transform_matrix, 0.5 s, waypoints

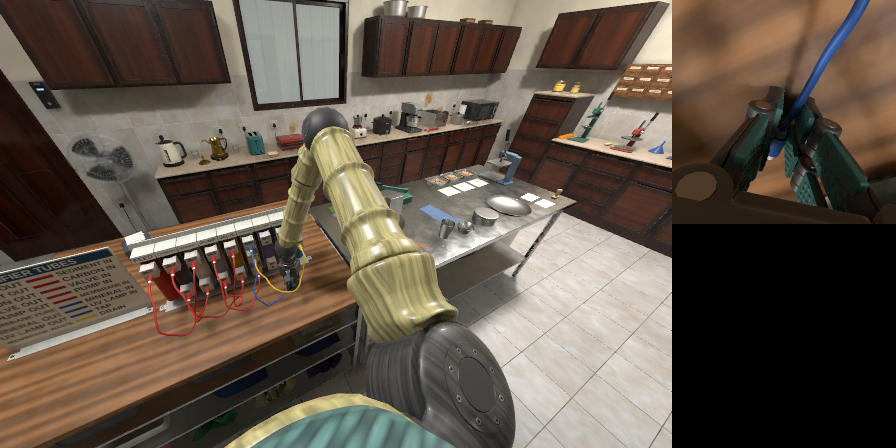R 645 -479 20, 0 0 -100, 92 39 0, 13. Base. Head -54 36. Camera 102 -71 844, 48 -65 -59, -81 -59 0
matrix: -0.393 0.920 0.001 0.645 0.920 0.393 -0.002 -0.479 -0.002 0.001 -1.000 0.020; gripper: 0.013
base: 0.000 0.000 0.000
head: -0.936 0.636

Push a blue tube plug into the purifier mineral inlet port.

matrix: -0.577 0.814 0.065 0.644 0.810 0.580 -0.082 -0.482 -0.105 0.006 -0.994 0.042; gripper: 0.000
